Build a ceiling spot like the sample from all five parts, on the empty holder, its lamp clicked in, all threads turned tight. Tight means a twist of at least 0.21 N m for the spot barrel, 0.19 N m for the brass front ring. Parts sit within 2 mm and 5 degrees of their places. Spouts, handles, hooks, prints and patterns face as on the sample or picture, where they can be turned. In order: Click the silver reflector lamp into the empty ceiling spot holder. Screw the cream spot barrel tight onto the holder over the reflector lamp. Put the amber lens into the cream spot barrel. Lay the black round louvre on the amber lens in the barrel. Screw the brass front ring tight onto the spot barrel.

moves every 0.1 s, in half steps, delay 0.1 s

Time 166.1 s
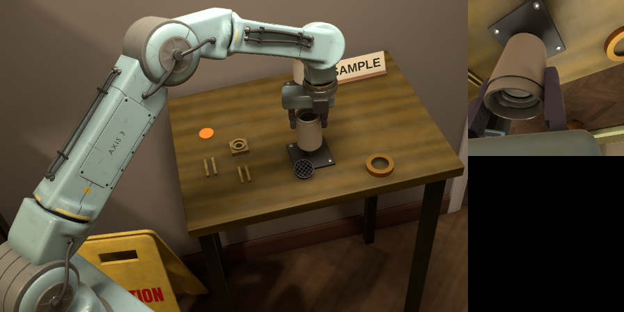C545 R516702474500600500600500492053e453618434

R502498496500502500515
hold
R500500500499500502500
hold
R500500500
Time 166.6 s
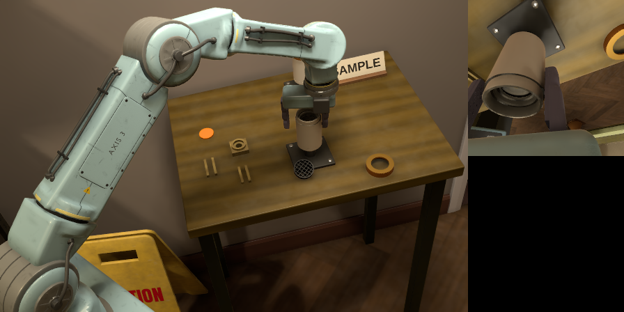C545 R517701474500600500600500491068e453618434

R505500498
R510500499
R508492498
R503478499
R499462502500496500500
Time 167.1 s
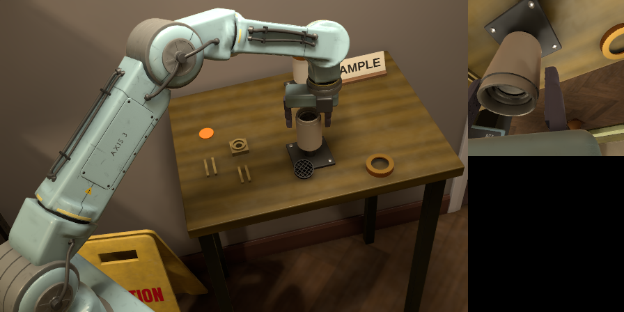C545 R518700474499600500600501491068e454619434

R497450505500490500500
R488444509500484500500
R474448518500476500500
R455466528500466500500e476470494
R437486536500458500491
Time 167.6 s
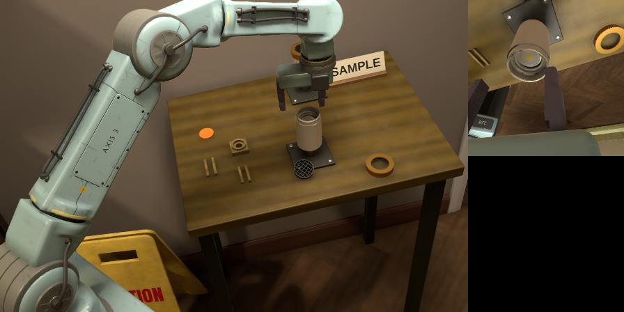C545 R514687476500600500600500506068e451613432

R421510543500456500500
R409528548500454500487
R399538551499452502500
R400538550499454502500
R400540550500454500500
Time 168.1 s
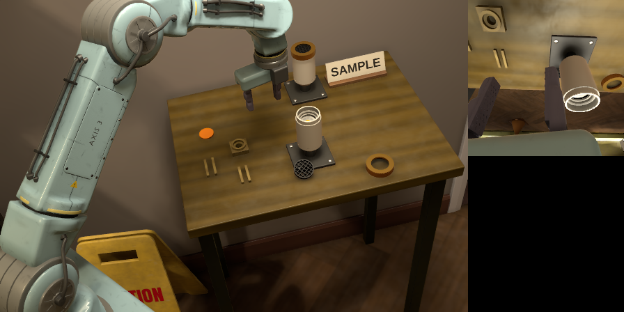C545 R490692489500600499588501548054e441608435

R398540549500454500500
R399542547500452500500
R408544543500452500500
R421548536499454502500
R433554530499456502500
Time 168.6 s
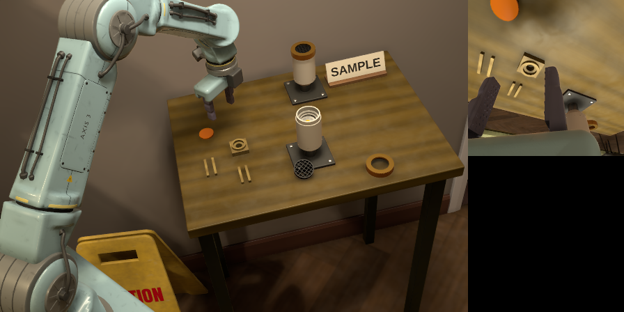C545 R464704501500600500558500581054e430609441

R457552520500464500500
R474546511500470500500
R486534504502480501500
R495522502502486501500
R498510499
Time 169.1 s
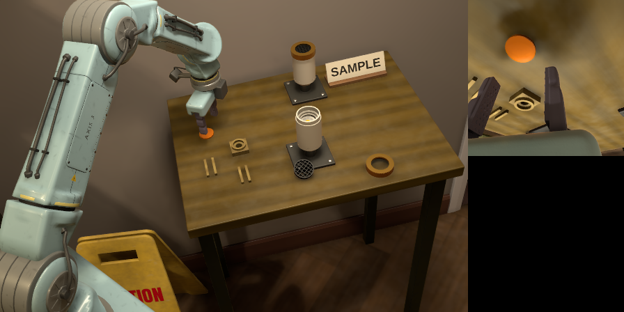C545 R455716505500600500533500594054e428614446

hold
hold
hold
R496506503
R490516501
R484526500
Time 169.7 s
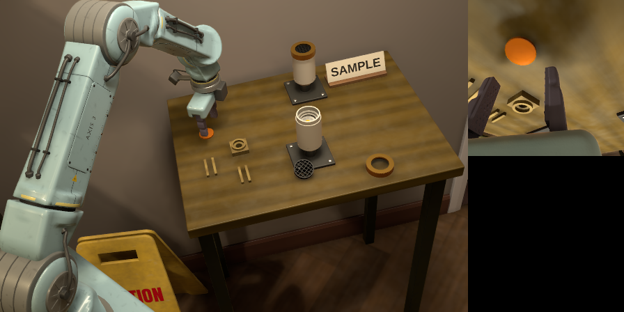C545 R454717505500600500532500595054e429615447

R483530498500500500495
R489526496e503510506
R494520494500500500494e505508503
R498510495e502502501
hold
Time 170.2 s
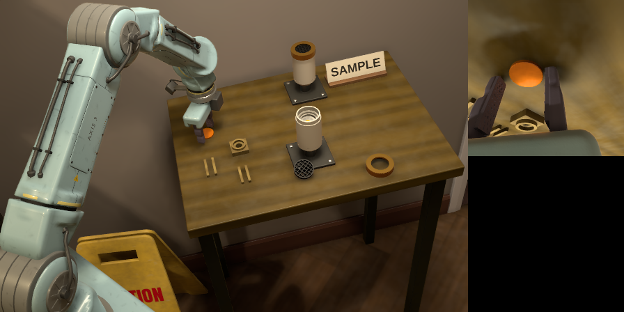C545 R451724504500600500532500595045e428618449

R498500499
hold
R500498500500500500493
hold
hold
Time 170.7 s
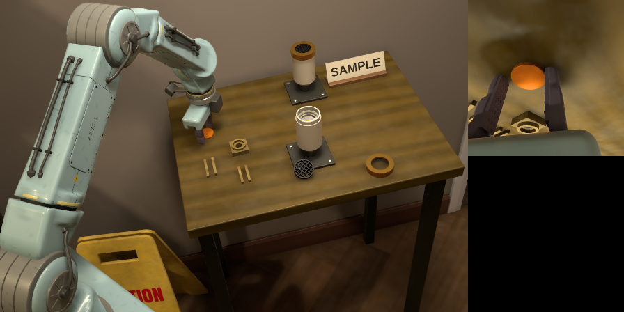C545 R451724504500600500532500595039e428618449

hold
R500500500500500500494
hold
R500500500500500500496
hold
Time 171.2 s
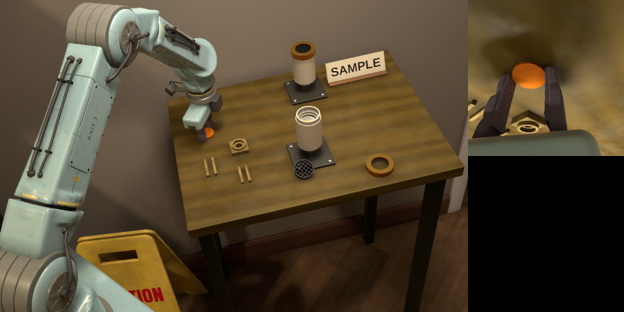C545 R451724504500600500532500595035e428618449

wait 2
R501494498
R504484497500498500500
R515472494500494500500
R526462489500488500500
R541452484500484500500
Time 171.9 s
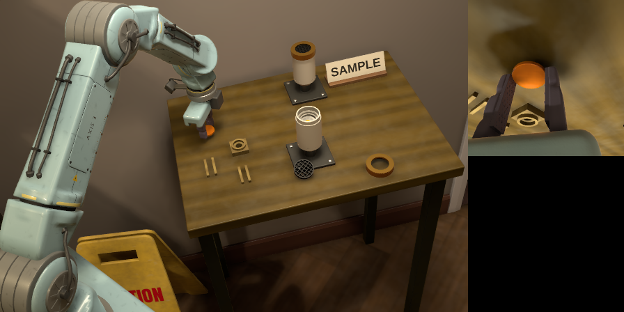C545 R452721503500600500530500596035e429615447

R553444479500478500500
R564442471499474502500
R575442468497470501500
R580444467500468500500
R581446465500468500500
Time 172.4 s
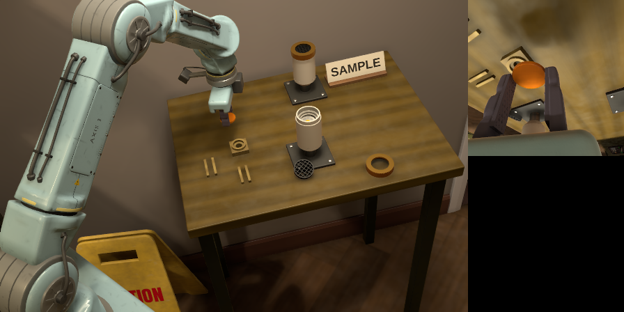C545 R467706497500600499508501600035e437608438

R582444463500468500500
R578444466500468500500
R578444466500468500500
R578446466500466500500
R577452465500466500500
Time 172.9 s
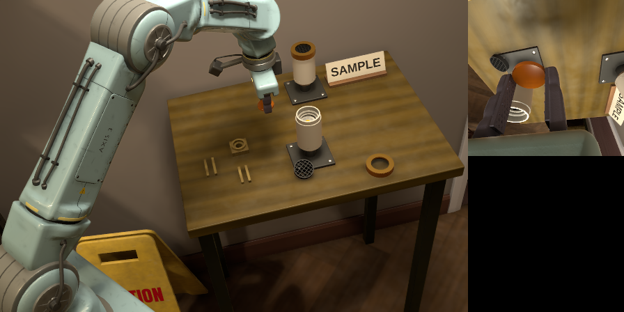C545 R489691487500600500478500598035e448605427

R568464467499468502500
R553486474500468500500
R540504481500470500500
R526518487500476500500
R514526492500482500500
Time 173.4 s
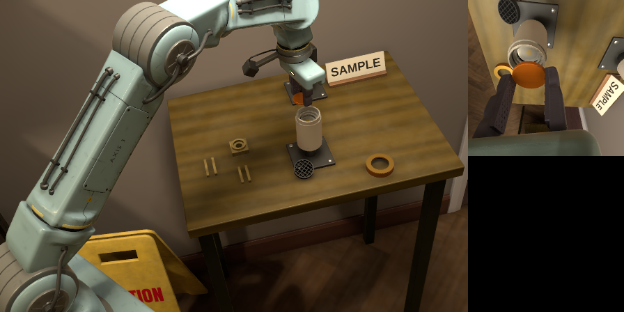C545 R506683480500600499450501586035e456607421

R505524496500486500500
R499520497500490500500
hold
hold
hold
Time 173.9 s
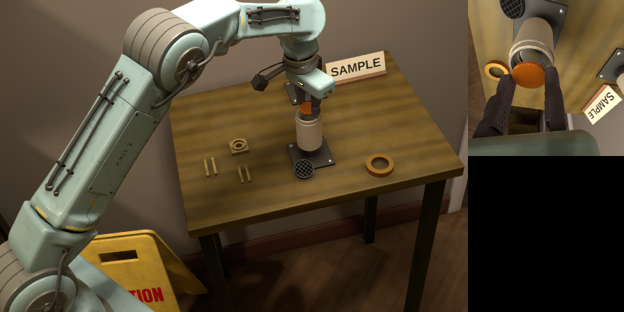C545 R508689478500600500440501580035e459609420

R499502502
R499504502
R497508501
R497510501e506502494
R497512501
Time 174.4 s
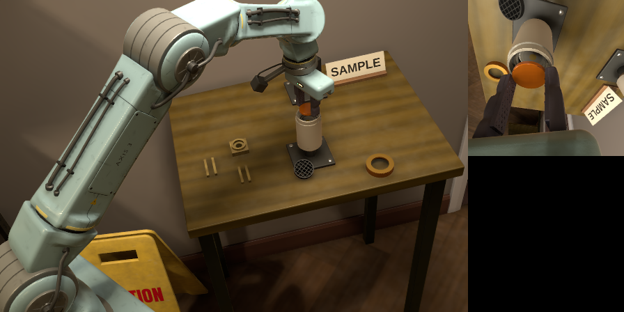C545 R507690478500600499440501580035e459609420

R500512500
R498508499
R500504500
R500502500503500499500
hold
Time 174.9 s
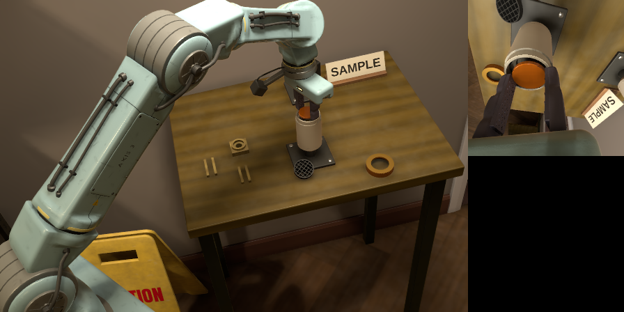C545 R507692479500600500440500580035e460610420

R500500500500500500500
hold
hold
R501500498500500500511
hold
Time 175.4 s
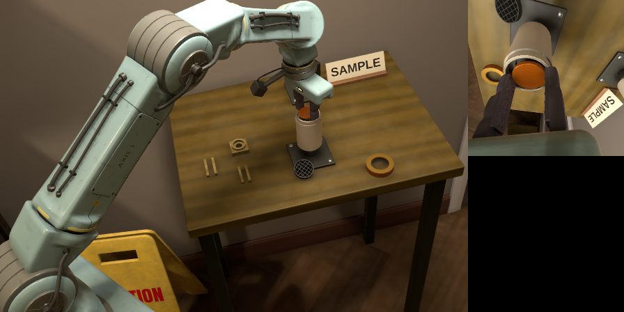C545 R507692479500600500440500580035e460610420

R500500500
hold
hold
R498496504
R494494506
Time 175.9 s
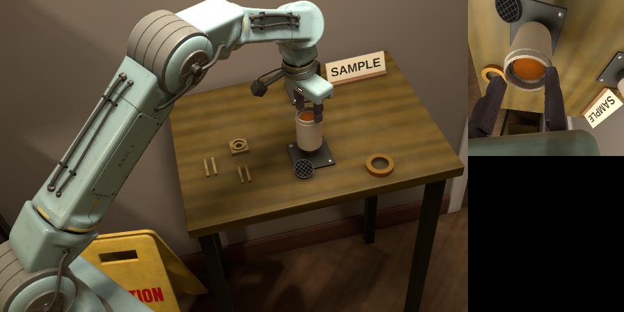C545 R507692479500600500440500580046e460610420

R494496506
hold
hold
R499498497500488500500
R497496496500474500500
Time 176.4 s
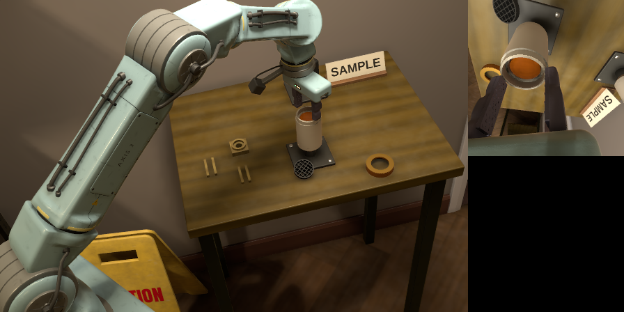C545 R506692480500600500439500580046e459609420

R495492493500454500500
R491490491500436500500
R492488486500426500500
R494488485499424502500
R496488486499424502500
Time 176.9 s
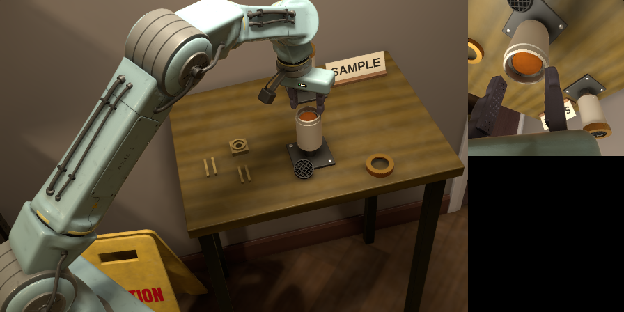C545 R504689477501600500407500538046e460607416

R496490486500430500500
R498492487502446501500
R499494493502466501500
R502498496499484502500
hold
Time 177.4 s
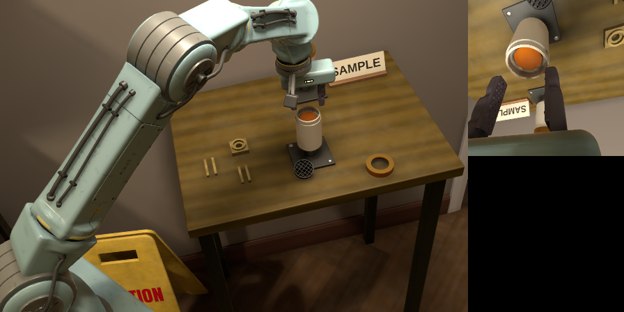C545 R504687474500600500401500489046e462605411

R500500500500500500500
R500500500
hold
hold
R498502492504498500500
R495502481512496500500
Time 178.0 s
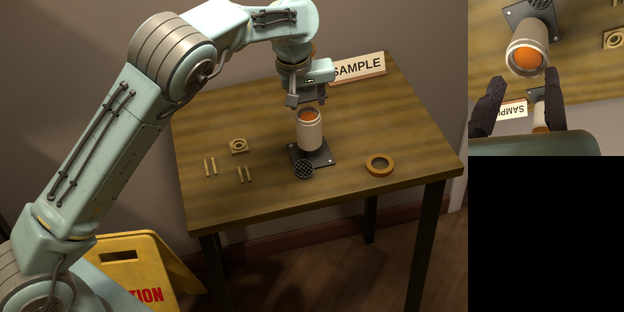C545 R504687474500600500401500488046e463605411

R490500465522494501500
R484504455532492504508
R483514447536490506500
R484526446536488506512
R486540456529490505500
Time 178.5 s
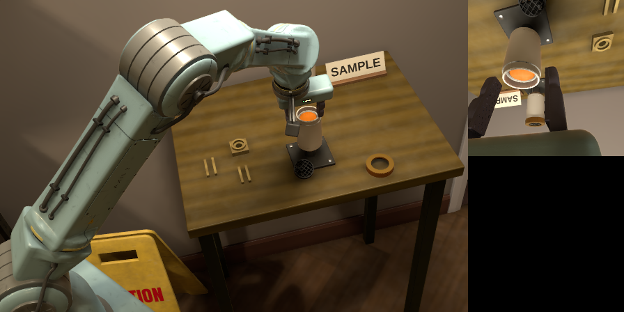C545 R501689464497597522402501481054e465598393

R489556466521494503500
R493570484512498502500
R497576494
R499568497
R498558499
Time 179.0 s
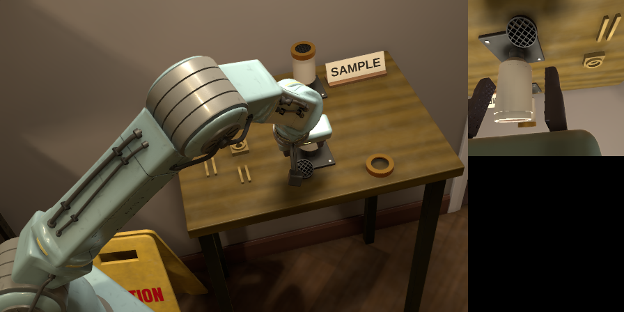C545 R499704457493592538403502477060e474604382

R500538500
R500524500
R500510500
R500504500
hold
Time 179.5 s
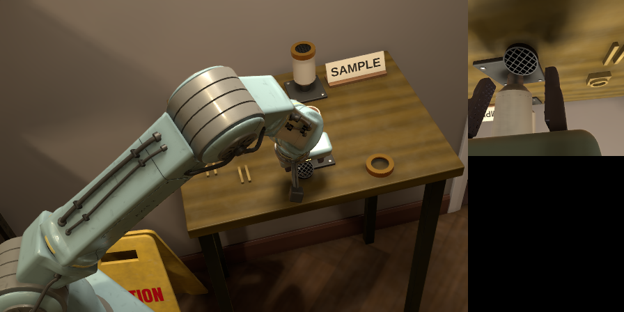C545 R499714457493592538403502477060e478610385

hold
R503506504
R502516508502498501500
R505524512503498499500
R507528513503500499496
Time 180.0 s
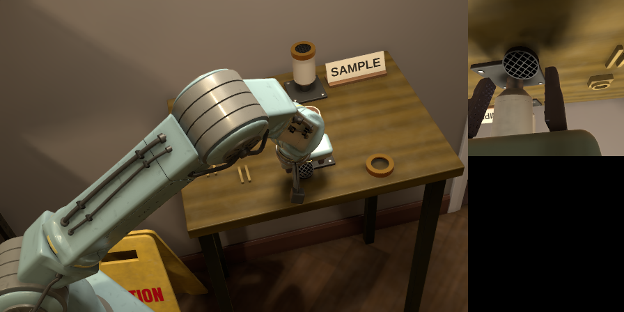C545 R499716458492592538403502476060e479612385

R505524512
R506518510500500500494
R506508506
R504502502
hold
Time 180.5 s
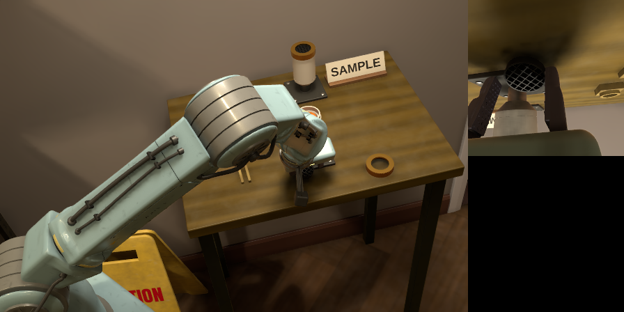C545 R501721461493592539403503476052e481616388

R500500500500500500493
hold
hold
hold
R500500500500500500494
hold
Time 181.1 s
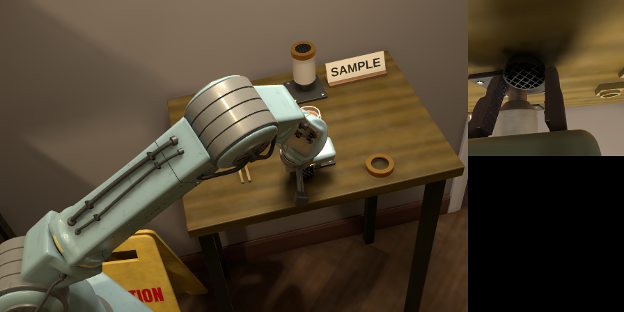C545 R501721461493592539403503476045e481616388

R500500500500500500495
hold
hold
R499492497
R498480495
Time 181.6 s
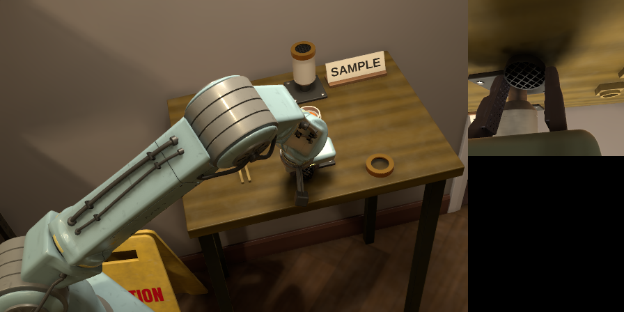C545 R501721461493592539403503476041e481616388

R498460492
R498442492500498500500
R498424492496490500500
R500412491492480498500
R501410494489466496500
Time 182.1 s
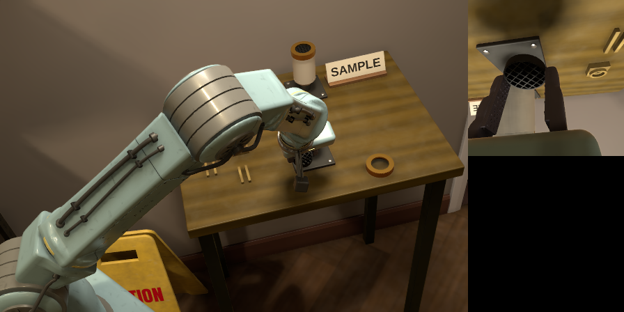C545 R500706458491593537404503471041e477608384

R504416497482454495500
R510432510480448491500
R514448524479444488500
R520474538480442487500
R521492548484442484500
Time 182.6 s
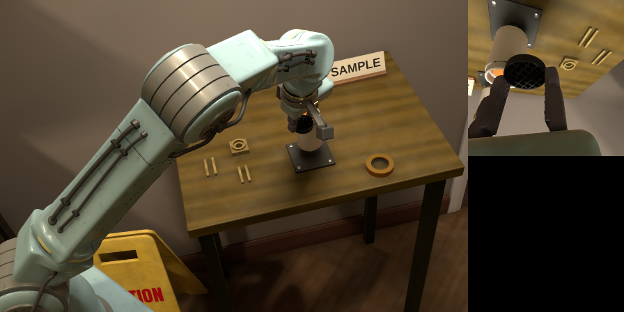C545 R503687461488598516427502432041e471603387

R521504546487452486500
R516504534491462488500
R512506520494474490500
R506506510497486494500
hold
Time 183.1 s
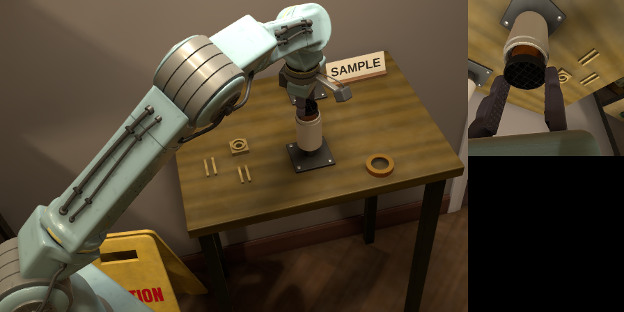C545 R507688470496600503456501410041e472609401

hold
hold
R500502500
hold
R500506500501498503500
R500508500503498504500
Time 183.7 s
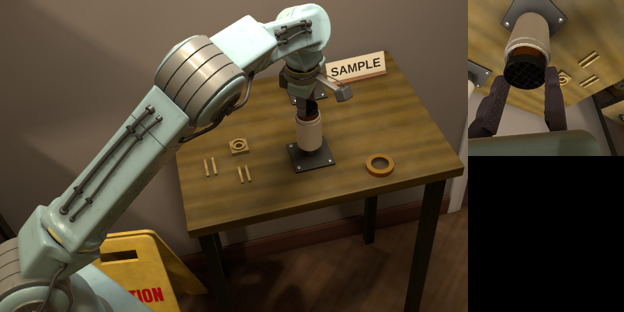C545 R507688470496600503458501409041e472610402

R500512500
R500512500501500503500
R500510500
R502508501
R500506500e506506497
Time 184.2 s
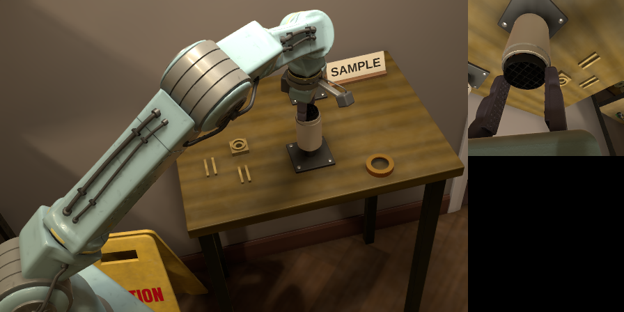C545 R507691470493600504458500409041e473612402

R500506500
hold
hold
R500500500500500500512
hold
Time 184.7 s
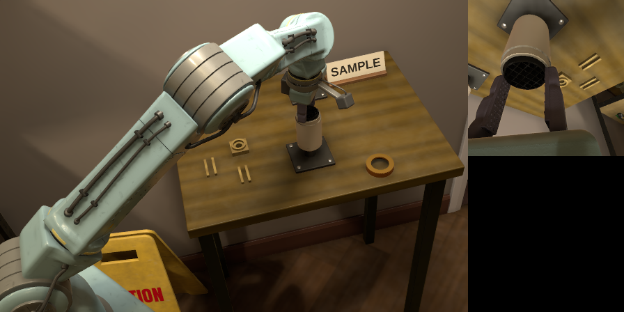C545 R507692470494600504458501409041e474612401

hold
hold
R500498500
R499494497
R497488496
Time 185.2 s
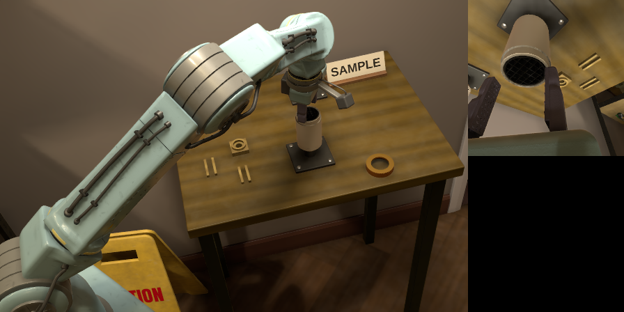C545 R507692470494600504458501409053e474612401

R498484495
R498484495
hold
R498496499
hold
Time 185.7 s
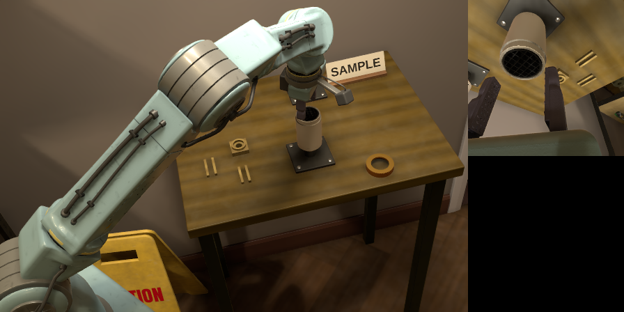C545 R506689469494600504458501409053e473610400

hold
R503494499
R508490498500498500500
R518490492499494497500
R531498485499492497500
R549510477498490499500
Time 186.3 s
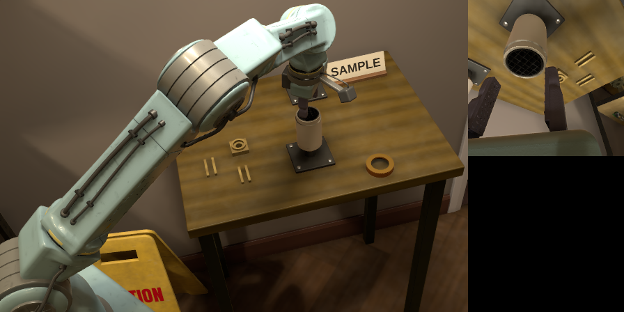C545 R509687468495600503461501408053e474610399

R567522470498488499514
R580538467499484497500
R588548461500482496517
R588556461499484497500
R581558465497484496500
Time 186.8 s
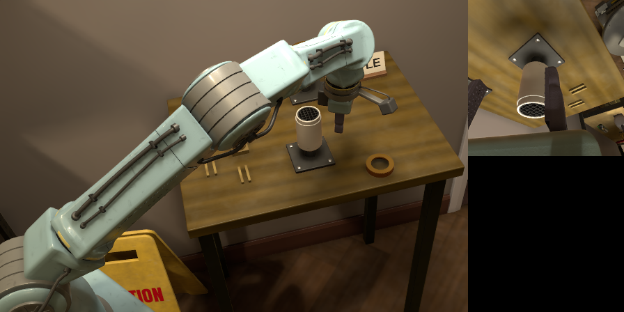C545 R530696459496600502474501404072e483624398

R569562470498484495500
R554562477500484496500
R536554485499486497500
R521548491499490497500
R509534496499494497500
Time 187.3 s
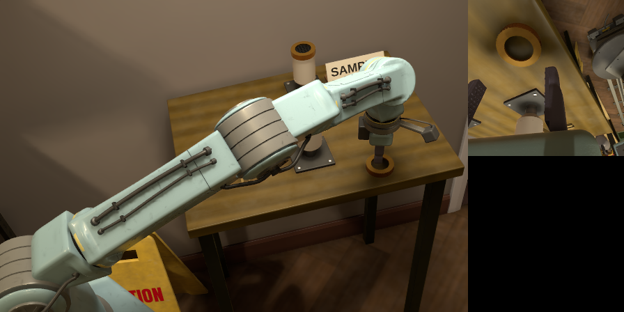C545 R544710453499600500486500401072e488636399

R504524497501494498500
R502512501
R500502500500500500500
hold
hold
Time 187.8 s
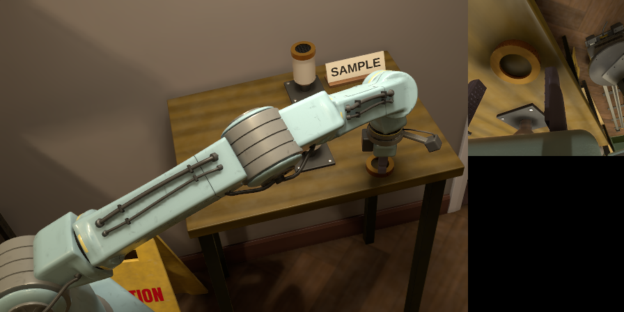C545 R546716452500600500490500400072e489640399

R502508501
R502516501
R501526503e508522502
R502530505e506526501
R502528505
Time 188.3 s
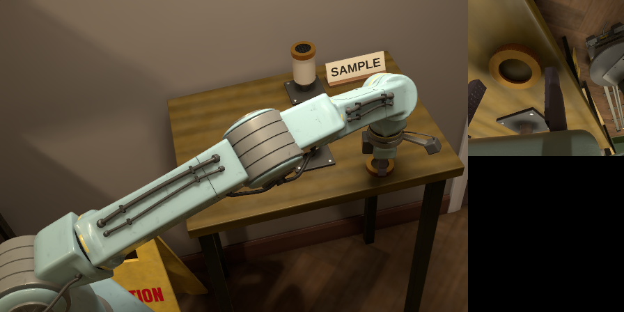C545 R546719453500600500490500400072e490642399

R501518507500500500495
R500508504
R500502504
hold
R499500502500500500493
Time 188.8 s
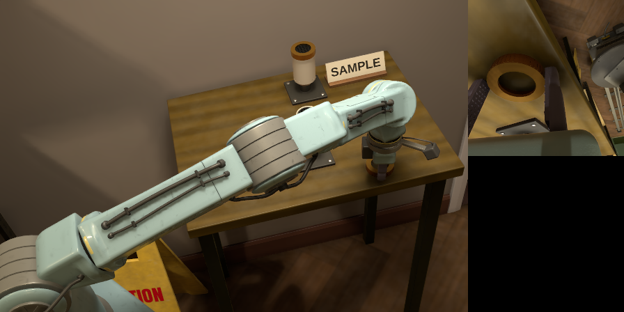C545 R546723454500600500490500401067e490646401

R500500500
hold
hold
R500500500500500500460
R500500500500500500460
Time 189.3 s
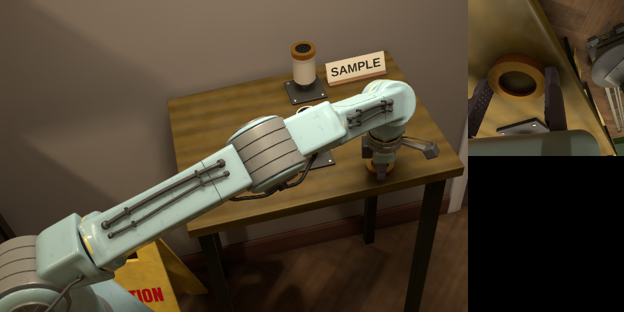C545 R546723454500600500490500401058e490646401

R500500500500500500490
R500500500500500500490
R500500500500500500490
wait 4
R500492500
R500482500
